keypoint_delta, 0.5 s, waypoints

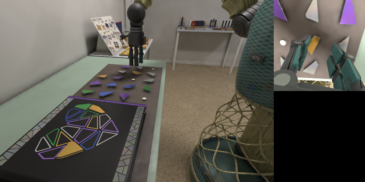R -3 253 774, 0 100 -1, 42 1 91, 48. Camera 1110, 0 50 87, 100 0 0

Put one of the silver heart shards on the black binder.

R518510567473501524526500481
